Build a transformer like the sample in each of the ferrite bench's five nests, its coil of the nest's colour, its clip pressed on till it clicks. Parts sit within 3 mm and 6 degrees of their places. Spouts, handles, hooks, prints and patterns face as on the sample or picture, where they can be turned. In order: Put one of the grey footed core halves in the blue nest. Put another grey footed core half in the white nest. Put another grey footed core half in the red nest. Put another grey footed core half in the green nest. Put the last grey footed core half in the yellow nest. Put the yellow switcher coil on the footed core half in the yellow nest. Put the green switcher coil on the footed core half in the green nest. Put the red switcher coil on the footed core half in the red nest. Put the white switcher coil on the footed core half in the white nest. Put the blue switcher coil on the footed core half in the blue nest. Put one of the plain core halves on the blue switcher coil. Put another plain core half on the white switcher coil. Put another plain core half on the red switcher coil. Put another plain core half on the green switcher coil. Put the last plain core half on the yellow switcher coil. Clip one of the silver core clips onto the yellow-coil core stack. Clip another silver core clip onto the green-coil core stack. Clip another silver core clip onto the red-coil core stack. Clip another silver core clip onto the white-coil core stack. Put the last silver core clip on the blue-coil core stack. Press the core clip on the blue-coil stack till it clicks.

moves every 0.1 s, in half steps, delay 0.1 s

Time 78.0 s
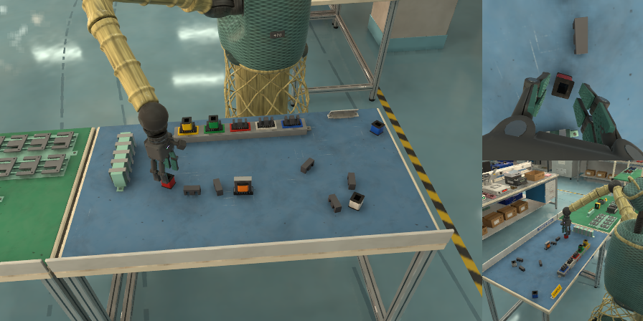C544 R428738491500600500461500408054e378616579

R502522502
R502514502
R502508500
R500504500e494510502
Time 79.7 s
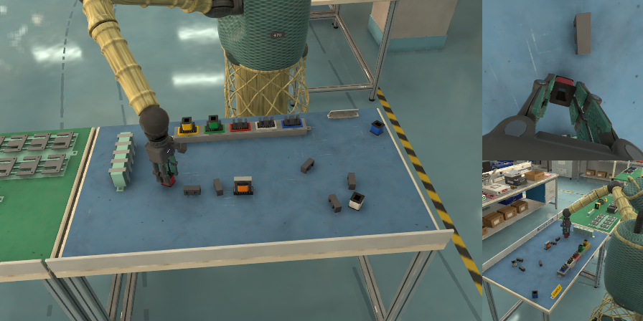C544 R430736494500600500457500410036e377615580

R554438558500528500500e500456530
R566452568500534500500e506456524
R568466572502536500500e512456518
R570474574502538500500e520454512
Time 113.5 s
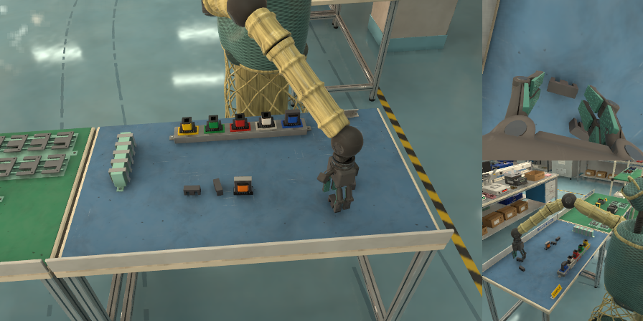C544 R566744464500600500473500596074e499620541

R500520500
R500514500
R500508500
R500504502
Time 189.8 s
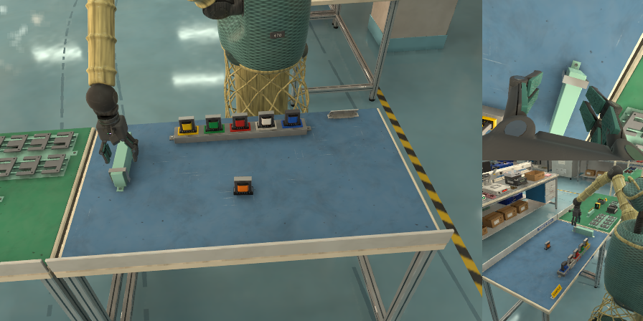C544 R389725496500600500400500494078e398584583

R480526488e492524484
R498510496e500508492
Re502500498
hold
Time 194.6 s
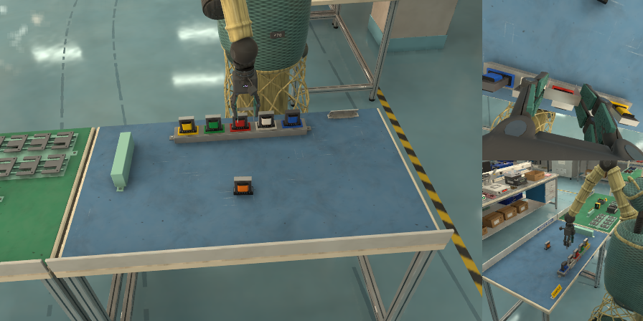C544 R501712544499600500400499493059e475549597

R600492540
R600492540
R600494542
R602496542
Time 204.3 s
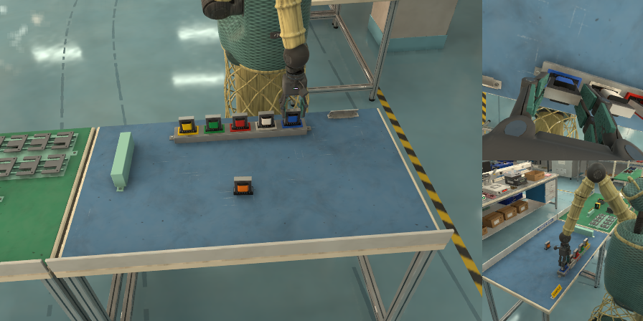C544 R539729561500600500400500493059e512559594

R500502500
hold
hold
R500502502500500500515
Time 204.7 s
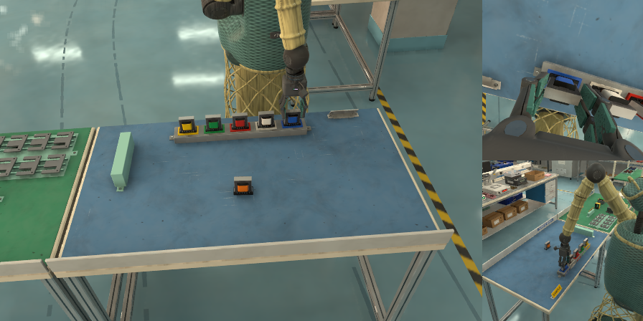C544 R539730561500600500400500493059e512559594

hold
hold
hold
R500492500
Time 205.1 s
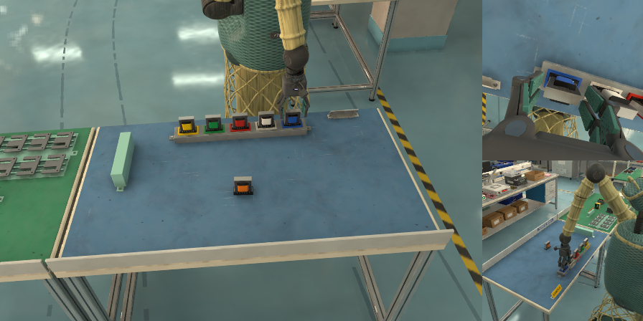C544 R539730561500600500400500493074e512560594

R500482500
R500464500500500500538
R500442500
R500424500
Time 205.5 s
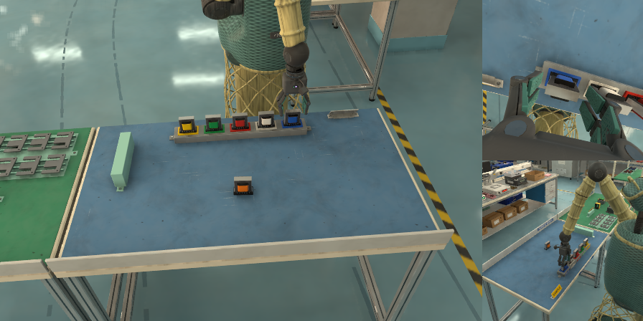C544 R539724561500600500400500493096e507555599

R500414502e448454554
R500424502e452462548
R500448500e468476532
R502472498e482488518
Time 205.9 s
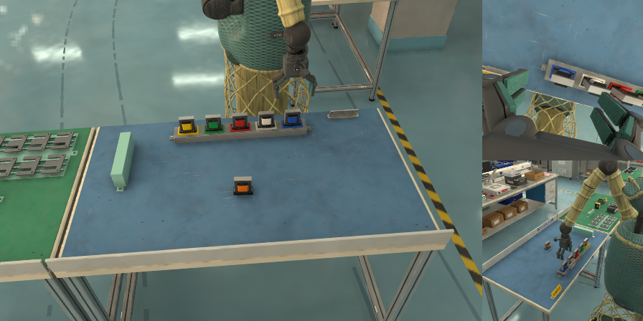C544 R539707561500600500400500493112e498546610

R502490498e492496506
Re498500500
R500500502
hold
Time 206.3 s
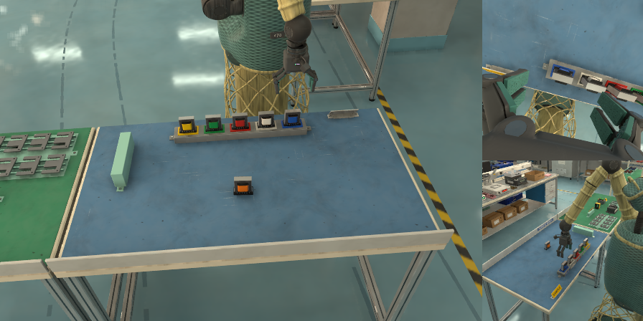C544 R539705561500600500400500493112e497546611

hold
hold
hold
hold
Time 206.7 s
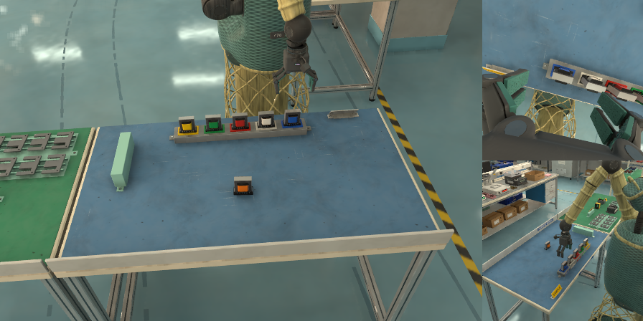C544 R539705561500600500400500493112e497546611

hold
hold
hold
hold
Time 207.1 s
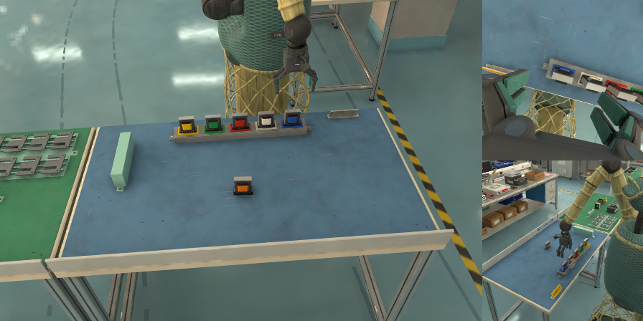C544 R539705561500600500400500493112e497546611

done
